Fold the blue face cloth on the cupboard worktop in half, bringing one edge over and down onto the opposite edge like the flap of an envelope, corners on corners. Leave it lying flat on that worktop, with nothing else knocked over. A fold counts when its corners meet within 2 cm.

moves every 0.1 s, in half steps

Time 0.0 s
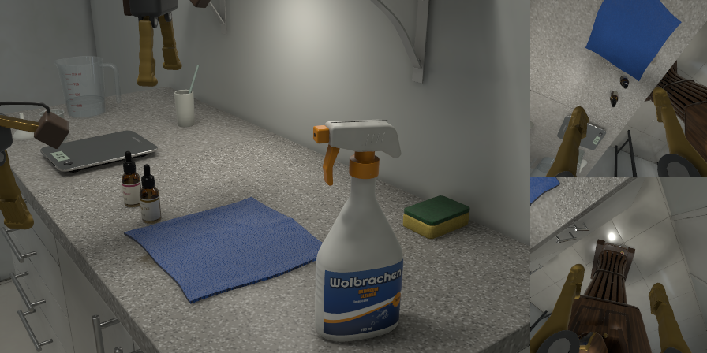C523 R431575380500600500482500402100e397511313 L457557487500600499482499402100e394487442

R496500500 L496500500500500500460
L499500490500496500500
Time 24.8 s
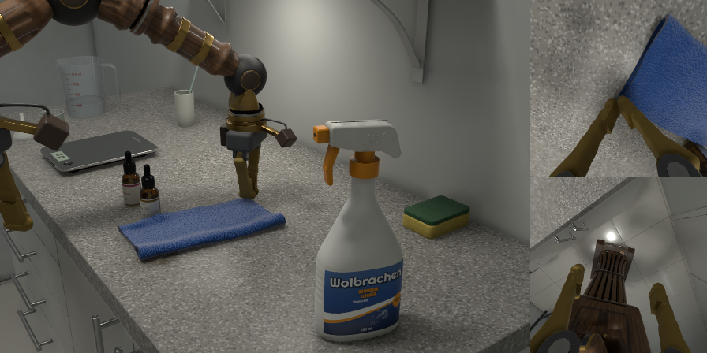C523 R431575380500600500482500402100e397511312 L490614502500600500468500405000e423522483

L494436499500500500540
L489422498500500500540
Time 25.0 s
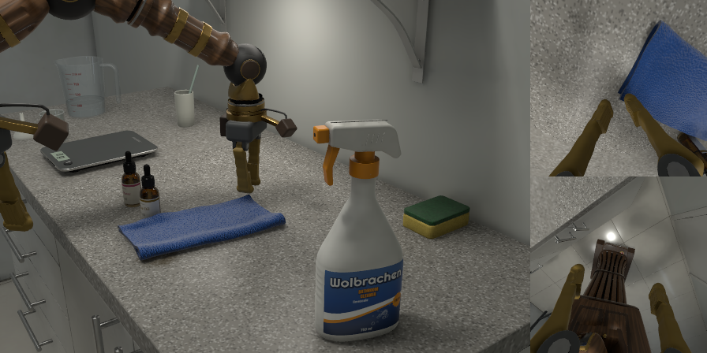C523 R431575380500600500482500402100e397511312 L490609502500600500468500405030e421520483

L481412496500500500540
L474406493500500500540
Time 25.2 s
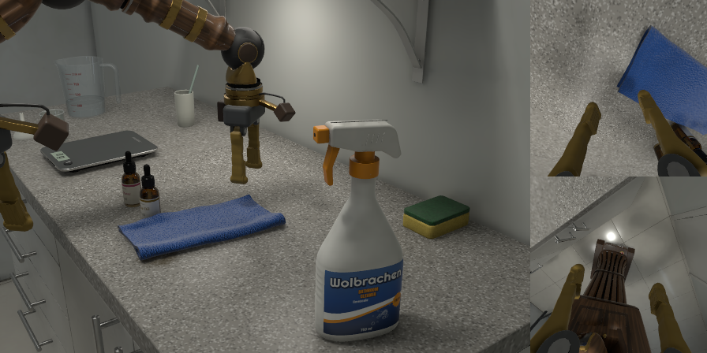C523 R431575380500600500482500402100e397511312 L489602501500600500468500405065e419516482

L460402490500500500540
L447402484
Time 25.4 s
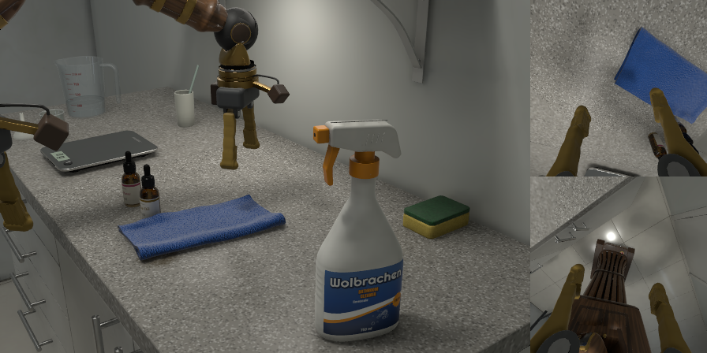C523 R431575380500600500482500402100e397511312 L486594501500600500468500405100e415511482

L429406478
L412412472
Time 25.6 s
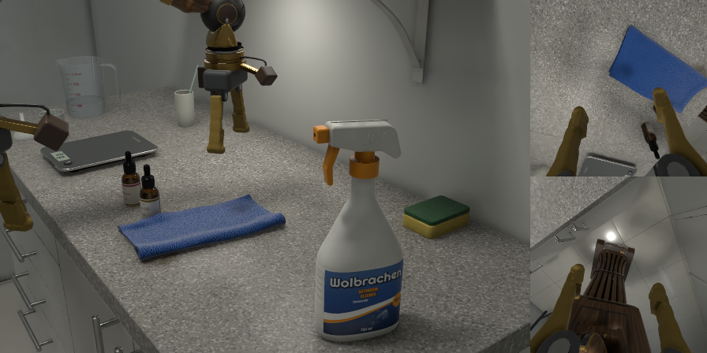C523 R431575380500600500482500402100e397511312 L481586499501600500468500405100e410504481

L398422468
L390430466
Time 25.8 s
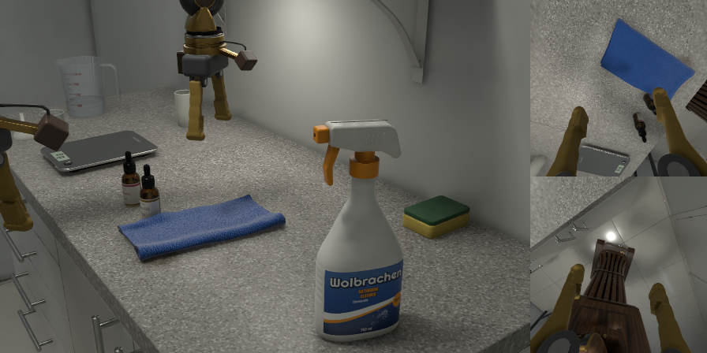C523 R431575380500600500482500402100e397511312 L472580496501600500468500405100e402497480

L389444468
L395454469
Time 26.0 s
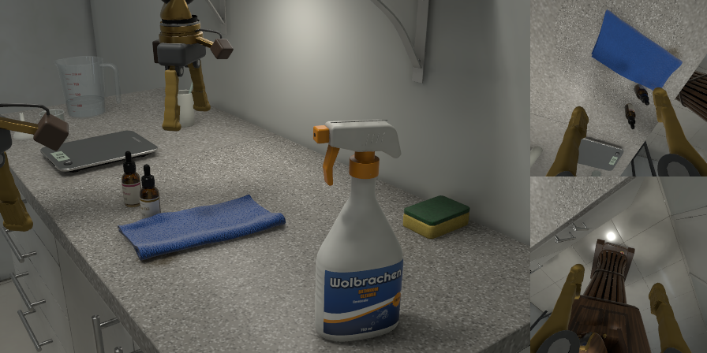C523 R431575380500600500482500402100e397511312 L464576493501600500468500405100e393490478

L413470473
L437480481
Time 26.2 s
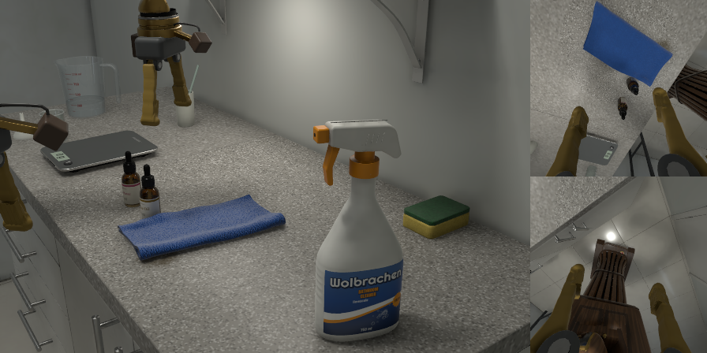C523 R431575380500600500482500402100e397511312 L457573491501600500468500405100e386486476

L462490489
hold
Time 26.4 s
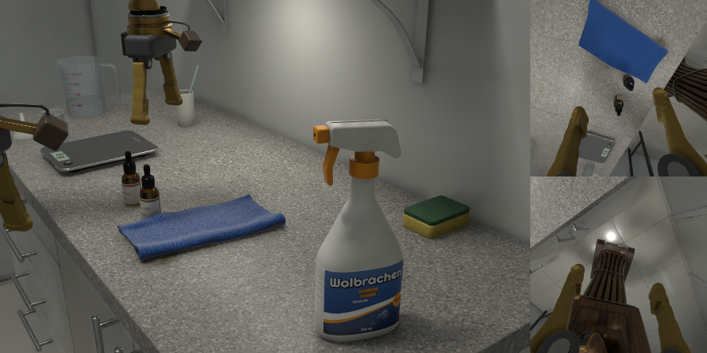C523 R431575380500600500482500402100e397511312 L454572490500600500468500405100e382485475

hold
hold
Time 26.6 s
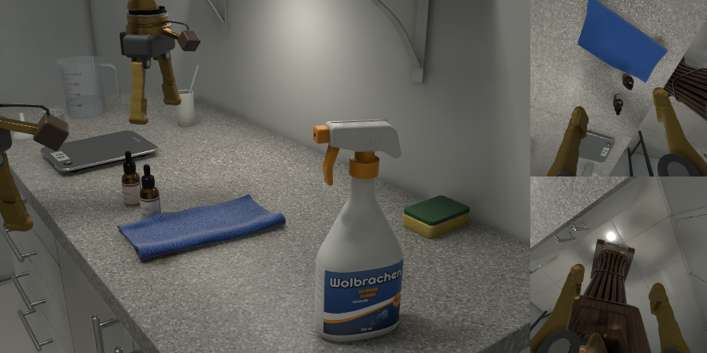C523 R431575380500600500482500402100e397511312 L454572490500600500468500405100e382485475

hold
hold
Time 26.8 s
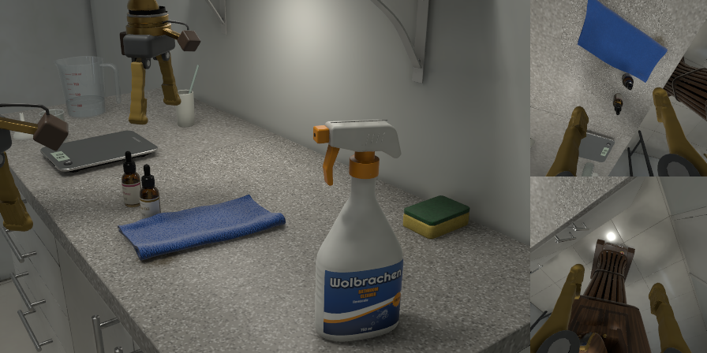C523 R431575380500600500482500402100e397511312 L454572490500600500468500405100e382485475

hold
hold
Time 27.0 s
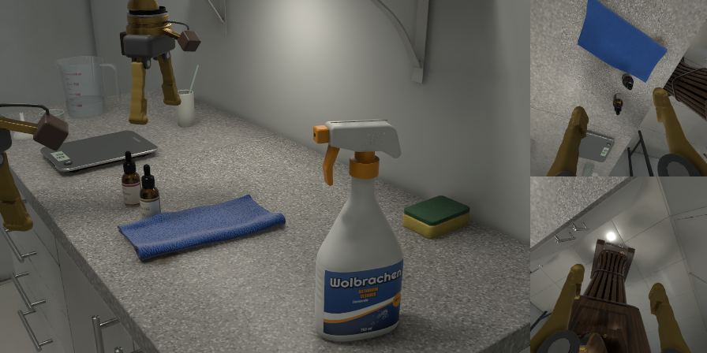C523 R431575380500600500482500402100e397511312 L454572490500600500468500405100e382485475

hold
hold
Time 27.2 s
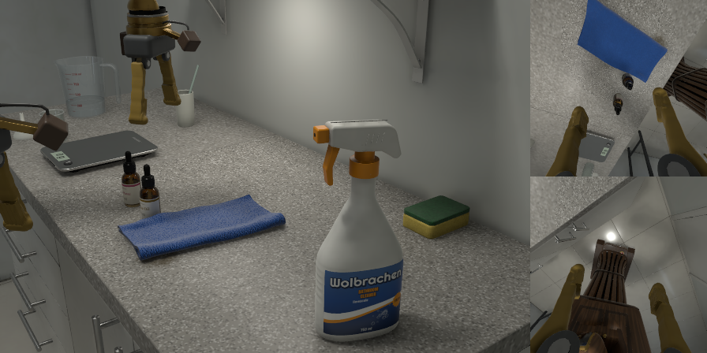C523 R431575380500600500482500402100e397511312 L454572490500600500468500405100e382485475

hold
hold
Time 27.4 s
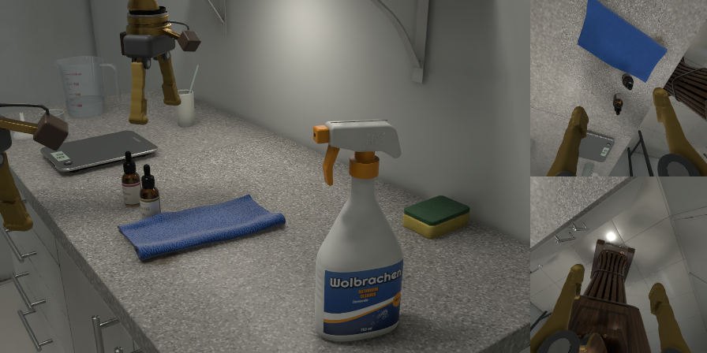C523 R431575380500600500482500402100e397511312 L454572490500600500468500405100e382485475

hold
hold
